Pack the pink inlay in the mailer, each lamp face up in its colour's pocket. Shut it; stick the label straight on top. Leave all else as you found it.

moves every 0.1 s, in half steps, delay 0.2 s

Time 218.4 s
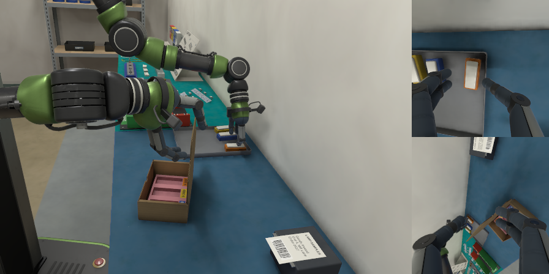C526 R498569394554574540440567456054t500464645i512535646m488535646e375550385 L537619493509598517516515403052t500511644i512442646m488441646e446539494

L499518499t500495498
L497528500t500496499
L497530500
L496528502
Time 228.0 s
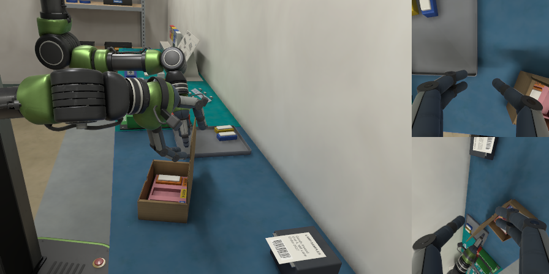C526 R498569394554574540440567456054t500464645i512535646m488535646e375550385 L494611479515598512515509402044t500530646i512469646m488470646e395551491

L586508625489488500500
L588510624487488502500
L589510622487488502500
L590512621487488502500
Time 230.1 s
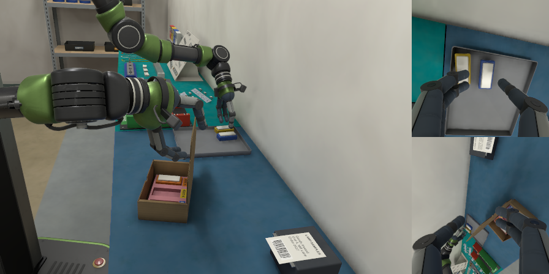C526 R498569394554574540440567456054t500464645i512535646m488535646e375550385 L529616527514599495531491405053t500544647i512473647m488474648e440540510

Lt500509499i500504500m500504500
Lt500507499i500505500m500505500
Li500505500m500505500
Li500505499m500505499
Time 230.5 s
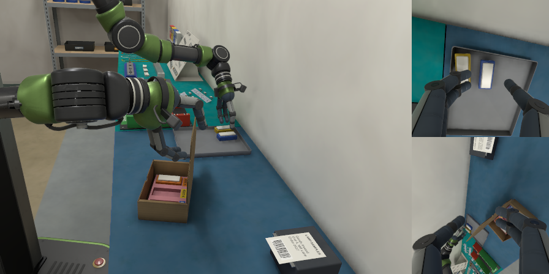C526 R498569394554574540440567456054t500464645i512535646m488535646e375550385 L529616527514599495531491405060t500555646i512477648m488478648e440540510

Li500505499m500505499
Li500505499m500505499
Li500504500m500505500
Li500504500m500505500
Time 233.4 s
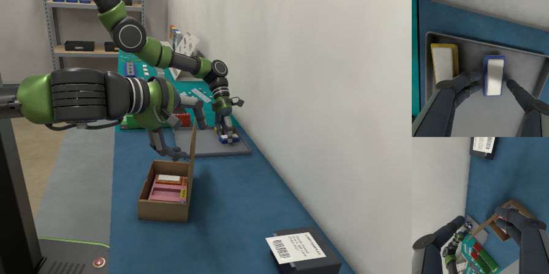C526 R498569394554574540440567456054t500464645i512535646m488535646e375550385 L527628521513599495531491406046t500556646i512493646m488494645e442539509

L497498497
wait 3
Lt500497500i500503498m500503498
Lt500492500i500506497m500506497
L497498500i500506497m500506497
Lt500493500i500506497m500506497
Lt500495500
Lt500495500i500504498m500503498
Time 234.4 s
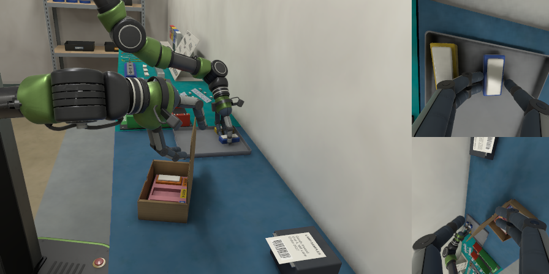C526 R498569394554574540440567456054t500464645i512535646m488535646e375550385 L527628521513599495531491406036t500551646i512498643m488498643e441539509

Lt500493500i500506497m500503498
Lt500492500m500504498
Lt500492500
Lt500491500
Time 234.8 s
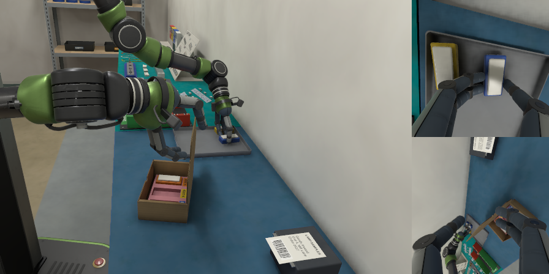C526 R498569394554574540440567456054t500464645i512535646m488535646e375550385 L527628521513599495531491406030t500548646i512500642m488501641e441539509

hold
Lt500491500
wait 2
L491470492500502500500
L479444481500504500500
L454430455500508500500
L429434432500510500500
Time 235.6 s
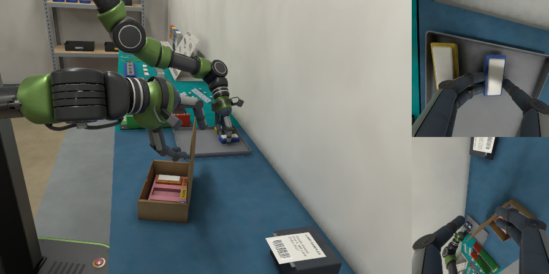C526 R499569394554574540440567456054t500464645i512535646m488535646e375550385 L527627521513599495531491405030t500547646i512500642m488501642e441540509

L410450412499512501500
L399466403499514501500
L398478396496516502500
L398482393496516502500
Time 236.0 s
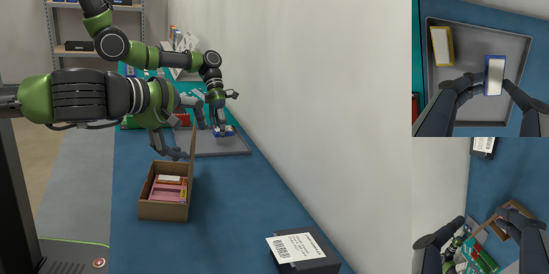C526 R498569394554574540440567456054t500464645i512535646m488535646e375550385 L516617511512599494526491404030t500547646i512500642m488501642e423548500

L399484391496516502500
L400484390496516502500
L406484387497516500500
L411484384497516500500
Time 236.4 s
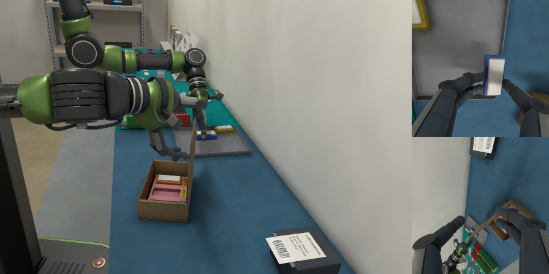C526 R498569394554574540440567456054t500464645i512535646m488535646e375550385 L501614494511599491518490402030t500547646i512500642m488501642e406551493

L420482378497518500500
L428482374494518500500
L439482368494518500500
L445484365494516500500
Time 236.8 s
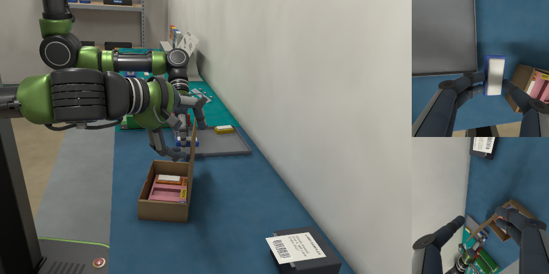C526 R498569394554574540440567456054t500464645i512535646m488535646e375550385 L487611475510599490509489401030t500547646i512500642m488501642e393551490

L453486362496516499500
L458490359496516499500
L465494357496516499500
L471498357496514499500
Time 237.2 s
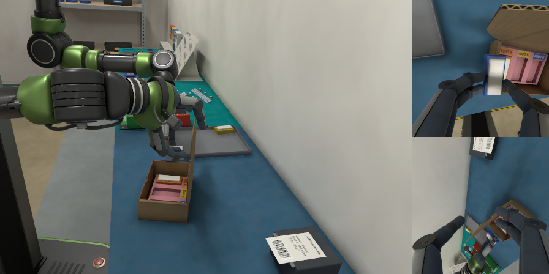C526 R499569394554574540440567456054t500464645i512535646m488535646e375550385 L479609454509599487500487401030t500547646i512500642m488501642e389551493

L487502360496514499500
L503506370494514497500
L522508399
L535510432
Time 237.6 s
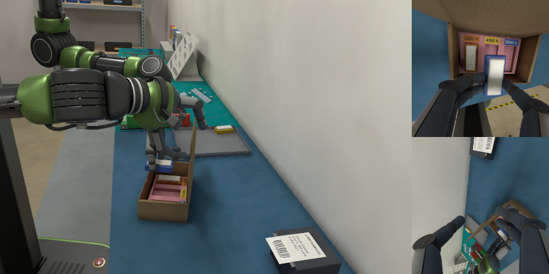C526 R498569394554574540440567456054t500464645i512535646m488535646e375550385 L475609432509599485492486401030t500547646i512500642m488501642e394551493

L531508466499504499500
L519504485
hold
hold
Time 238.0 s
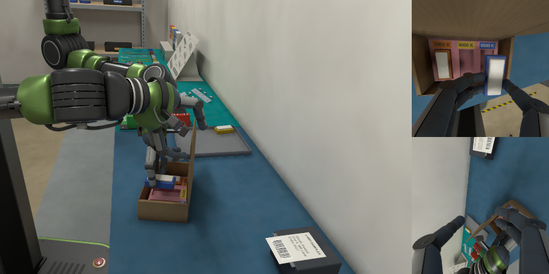C526 R499569394554574540440567456054t500464645i512535646m488535646e375550385 L479611421509598484488485402030t500547646i512500642m488501642e401551489

hold
hold
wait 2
L500500503
hold
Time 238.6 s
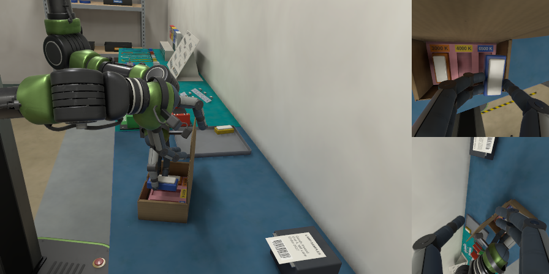C526 R498569394554574540440567456054t500464645i512535646m488535646e375550385 L480611421509598483488485402030t500547646i512500642m488501642e402551489

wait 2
L499524499501494499500
L498548496503490497500
L498568496
L499570499
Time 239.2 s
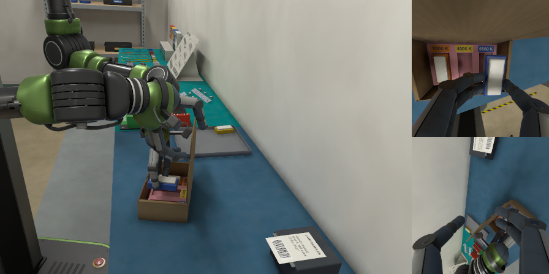C526 R498569394554574540440567456054t500464645i512535646m488535646e375550385 L480612421509598484489485402030t500547646i512500642m488501642e402551489

L499560499500498497500
L497546500
L497528500
hold
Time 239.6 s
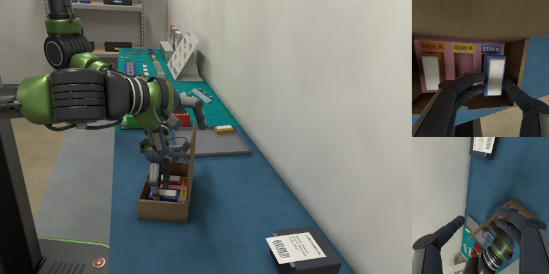C526 R498569394554574540440567456054t500464645i512535646m488535646e375550385 L480623421511598485492486401030t500547646i512500642m488501642e403551488

hold
hold
hold
Lt500506500i500496502m500496502
